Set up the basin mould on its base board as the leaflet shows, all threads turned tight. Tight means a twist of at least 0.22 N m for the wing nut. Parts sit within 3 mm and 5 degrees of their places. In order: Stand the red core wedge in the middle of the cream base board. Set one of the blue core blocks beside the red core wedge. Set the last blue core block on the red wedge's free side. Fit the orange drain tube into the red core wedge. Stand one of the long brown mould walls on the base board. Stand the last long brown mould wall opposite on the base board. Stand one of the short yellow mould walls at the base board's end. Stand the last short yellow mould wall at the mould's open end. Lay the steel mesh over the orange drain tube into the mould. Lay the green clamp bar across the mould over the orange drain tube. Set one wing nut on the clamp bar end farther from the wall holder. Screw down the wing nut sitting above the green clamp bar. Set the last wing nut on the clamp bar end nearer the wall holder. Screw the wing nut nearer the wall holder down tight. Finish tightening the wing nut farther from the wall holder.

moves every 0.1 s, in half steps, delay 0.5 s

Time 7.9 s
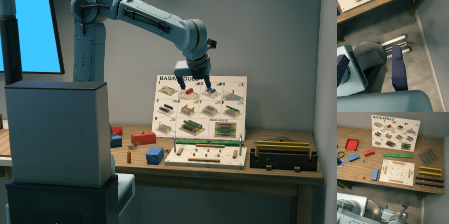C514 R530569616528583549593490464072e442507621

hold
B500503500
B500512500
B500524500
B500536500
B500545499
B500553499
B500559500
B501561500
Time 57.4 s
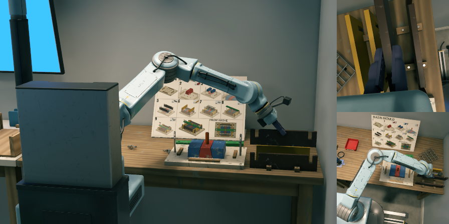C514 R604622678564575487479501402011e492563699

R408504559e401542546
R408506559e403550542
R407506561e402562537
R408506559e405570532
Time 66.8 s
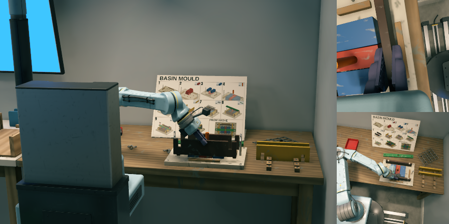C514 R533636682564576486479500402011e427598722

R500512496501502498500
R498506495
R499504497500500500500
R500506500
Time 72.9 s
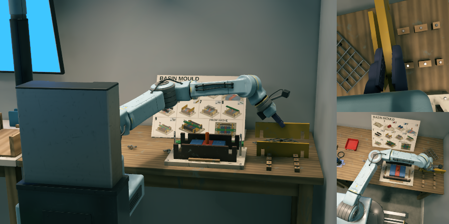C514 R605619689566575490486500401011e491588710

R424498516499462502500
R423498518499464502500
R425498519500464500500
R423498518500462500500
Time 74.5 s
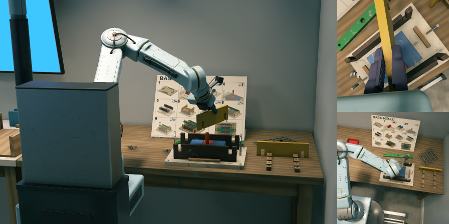C514 R539611703539575554582500442011e447539697

R456558508500478500500
R479568504
R496546500499498502500
R500514500
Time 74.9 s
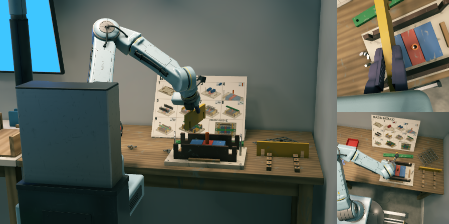C514 R522611707523575563594499466011e442531689

R501500498
hold
R500502500
R500510500
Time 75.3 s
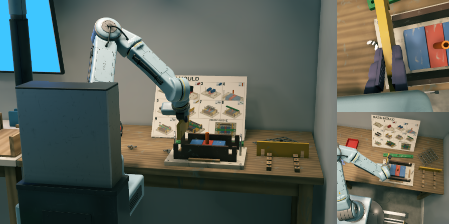C514 R514623708514575565598500479011e445535693

R500522500
R502534501
R503540499
R501534498
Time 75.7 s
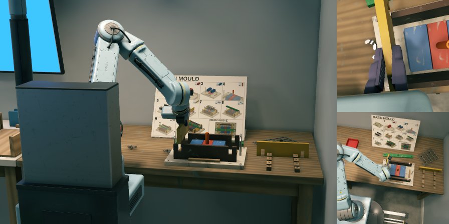C514 R514624708514575565598500479011e446535693

R499524497
R500522500
R500522500
R500522500
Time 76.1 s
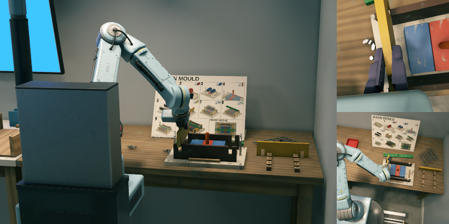C514 R514630708514575565598500479011e449540698

R500520500
R500520500
R500520500
R500512500
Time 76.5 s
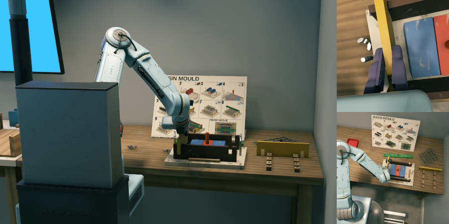C514 R514636708514575565598500479011e452543701

hold
hold
R498504499500498500510
hold
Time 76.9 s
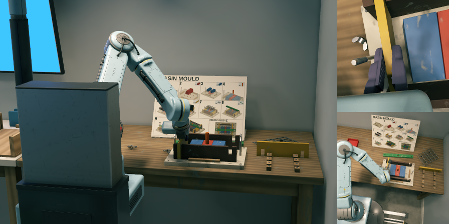C514 R514640708514575565598500479011e454547703

R500502500
hold
R503486499
R504462500500502500500e481474483
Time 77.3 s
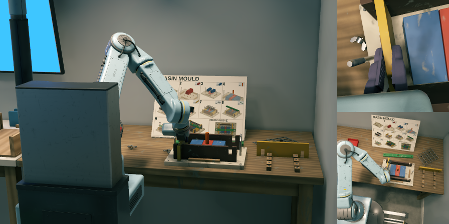C514 R514641708514575565598500479013e455547703

R509438499500504500500e468460472
R511428500500506500500
R527436498500514500500
R547460496500526500500
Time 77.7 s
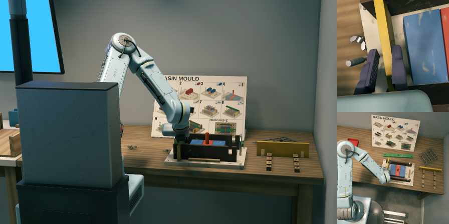C514 R514640708513575565598500480021e455547703

R564480496500534500500
R568494493500538500500
R568500492501538498525
R568502493501538498500
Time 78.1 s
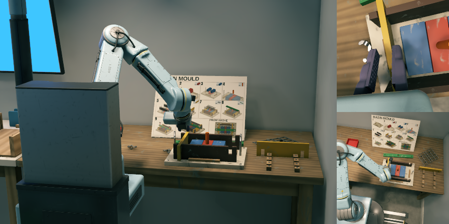C514 R517626707517575564596500474021e448538696

R566502493500538500500
R567502491500538500500e511552535
R567502491500536500500
R564502492500536500500
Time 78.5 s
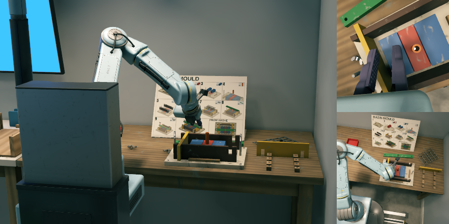C514 R532624706534575557586500449024e449544701

R565502490499538497500
R567502491499538497500
R567504491500536500500
R565504490500536500500
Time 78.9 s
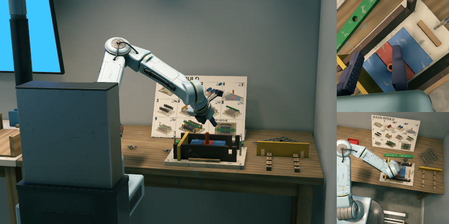C514 R546625705548575546568501427046e452554708

R562502491501538498500
R564502492501538498500e531550515
R563502489500536500500e538550512
R563504489500538500500
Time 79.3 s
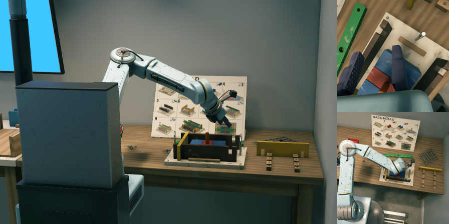C514 R561625703559575530545500411046e457564713

R565504490500538500500
R562506491500536500500
R560514490501536498500
R556530491501534498500
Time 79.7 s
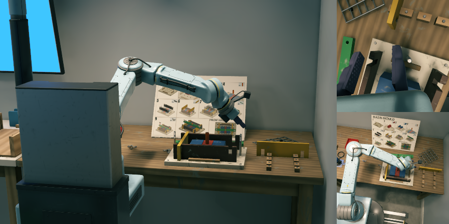C514 R575626701565575513519500402046e464574716

R542530493500526500500
R519516497500512500500
hold
hold
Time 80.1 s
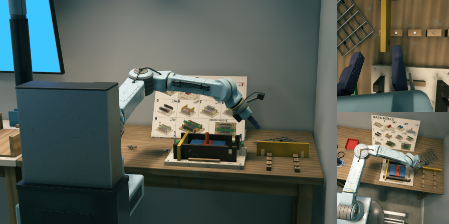C514 R588628699566575494491500400046e475585716

hold
R541516506500500500478
R580532510
R586548507
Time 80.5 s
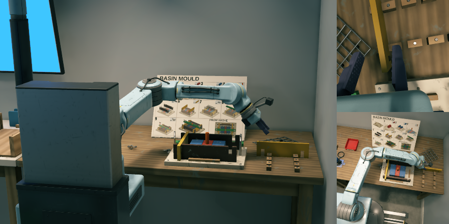C514 R594632698565575486479500402046e480593716

R562548508
R534546507e530544484
R512540503
R501524503
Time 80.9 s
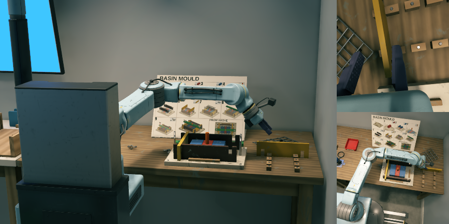C514 R603635699565575486479500402038e488596713

R500508500
hold
hold
R500500500500500500476
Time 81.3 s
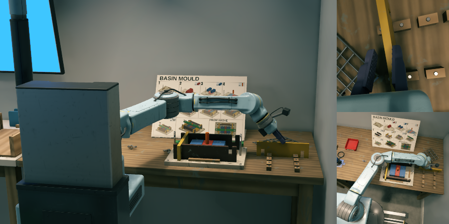C514 R611645700565575486479500402024e497605709

hold
hold
hold
hold
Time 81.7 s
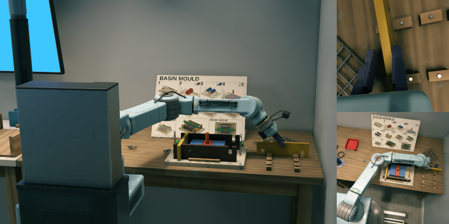C514 R611646700565575486479500402024e496606709

hold
R500494500
R500464500
R500428500
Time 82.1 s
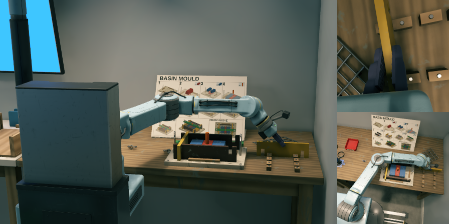C514 R611646700565575486479500402011e496606709

R498412499
R498410499500498500500
R491416501500490500500
R482418501500482500500e481434499
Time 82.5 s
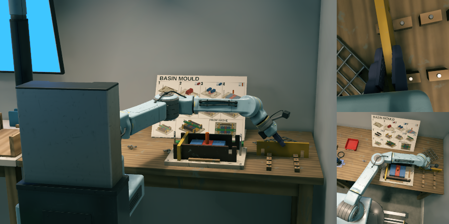C514 R611643700565575486479500402011e496604709

R470438499500474500500e469434502
R463458500500466500500
R459474500500462500500
R459486500500460500500
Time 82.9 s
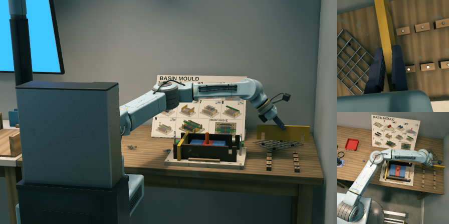C514 R610624700565575488482500402011e496591708

R460494498500462500500
R457496499500462500500
R457496499500462500500e484442476
R458496498499460502500e487446473
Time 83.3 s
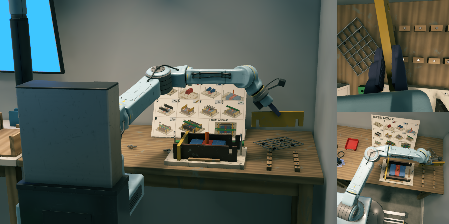C514 R603613700567574504506500400011e488575708

R458496498499460502500
R460498498500462500500
R458498498500462500500
R458496498500462500500
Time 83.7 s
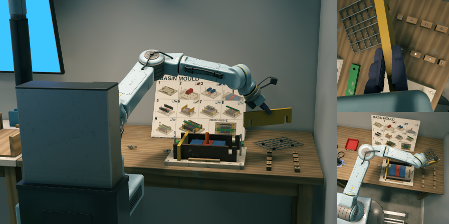C514 R594612700563574523535500406011e483561703

R458496498500460500500
R457496499499462502500
R456496497499462502500
R454498496500460500500
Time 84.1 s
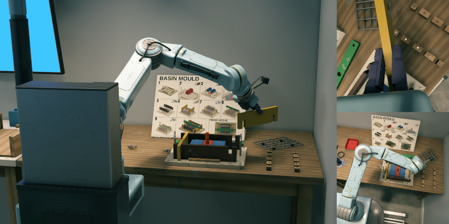C514 R584612700553574541560500420011e481549696

R454500496500460500500
R454504496500460500500
R457516495500462500500
R461532495499464502500
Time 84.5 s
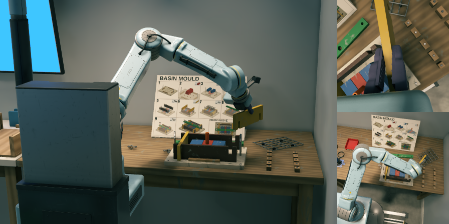C514 R575611699539574554581500441011e481540688

R471556497499474502500e527518503
R486570498500488500500e529532519
R494550500
R499516497
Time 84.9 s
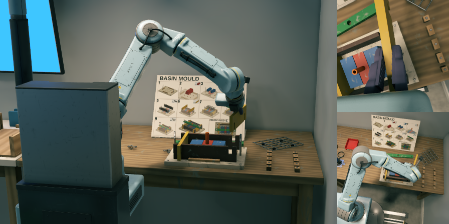C514 R565612698522574564594500467011e483534680

hold
hold
R500510500
R500524500499498502500
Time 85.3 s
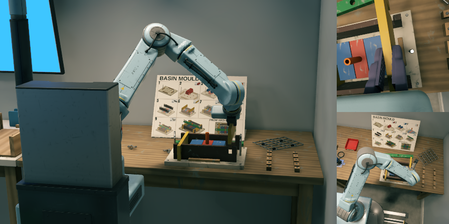C514 R561624698514574566598500479011e489539681

R500536500
R500538500500500500500
R500532500
R500526500
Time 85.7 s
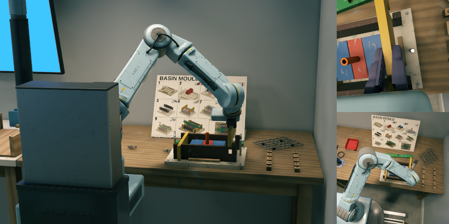C514 R560625698514574566598500479011e489539681

R500520500
R500520500
R500522500
R500520500
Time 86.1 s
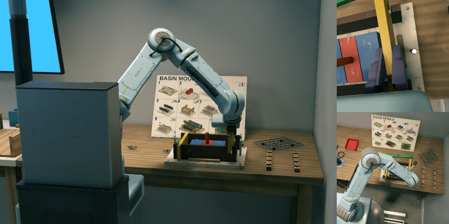C514 R561632698513574566598500480011e493543683

R500520500
R500520500
R498512499
hold
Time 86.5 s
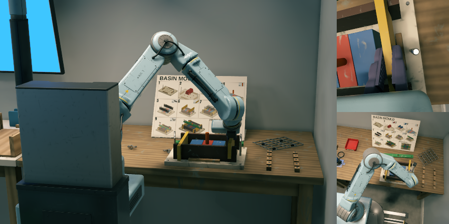C514 R561637698513574566598500479011e495546684

hold
R500502500500500500510
hold
hold
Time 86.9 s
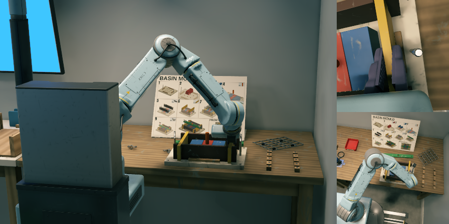C514 R561641698513574566598500480011e497548685

hold
R500494500
R503474499
R507450499
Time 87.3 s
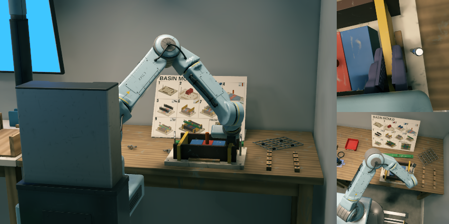C514 R560641698513574566598500479018e497549685

R512434503500504500500
R518432510498508499500
R536452523496520500500
R557480535495532502500
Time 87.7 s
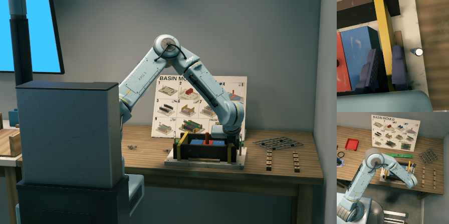C514 R561639698513574566598500479021e496547685

R567504543495536502500e495552554
R567512541495538502539
R569516542495538502500
R567518541495538502500
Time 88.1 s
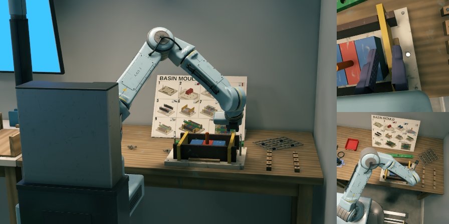C514 R565626700518575563596500472021e490542684

R566518538495538502500
R566518540496538505500
R568518539496538505500
R567520536497538503500
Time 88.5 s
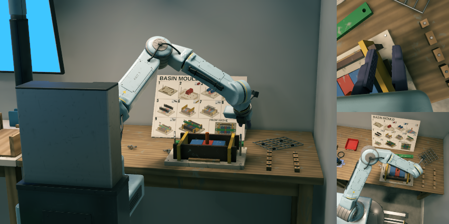C514 R580627709533578553585501447035e490554695

R566530538497538503500
R562542534496534505500
R546560525497524503500
R528572516499516502500
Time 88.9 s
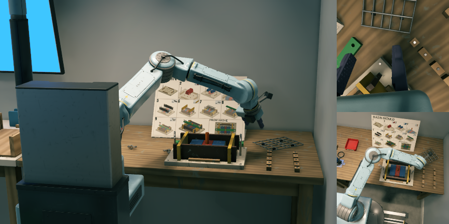C514 R594631718543582539566501425060e494569701

R512548507500508500500e510544502
R504518500e501520503
hold
hold
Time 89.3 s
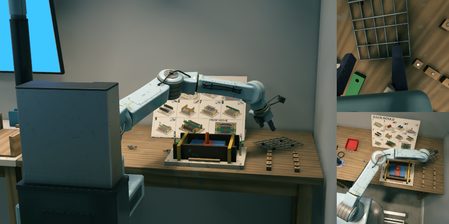C514 R607640725548584525546500411060e502587703

R502526520500500500473
R504548536
R503552529500498500500
R500536511
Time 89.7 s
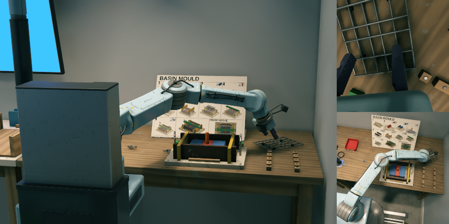C514 R608646726549584524543500410060e503592703

R499518502
R499508502
R500500500
hold
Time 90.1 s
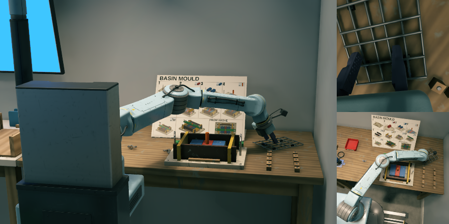C514 R609654731549584524543500410036e505599703

R500500500500500500467
hold
hold
hold
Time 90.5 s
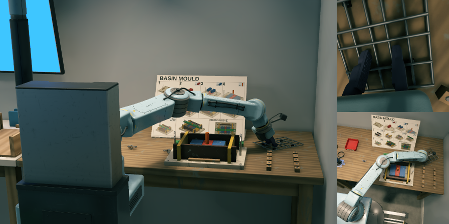C514 R609656732549584524544501410033e505600703

hold
hold
R500494500
R500466500
R496434498
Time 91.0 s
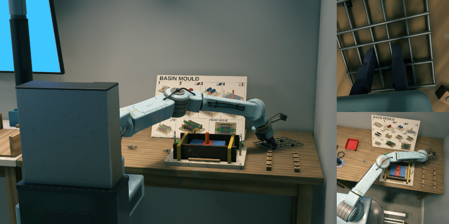C514 R609656731549584524544501410025e505600703

R482422492500504500500e473454513
R463430485500510500500
R438446477500516500500
R420460469500520500500
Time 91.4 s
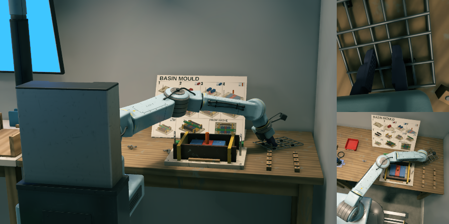C514 R609654731548584524544501410025e505599703

R411470465500520500500
R405476463500522500500
R405478463498524499500e400478532
R405480463498524499500e401482526
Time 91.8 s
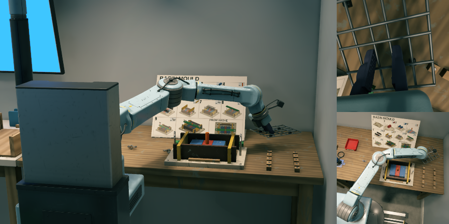C514 R601639728550584521538501407025e495587708

R403478462500522500500e401482520
R407478464500522500500e408484514
R407478464498524499500e405488510
R403478462498524499500e404490506
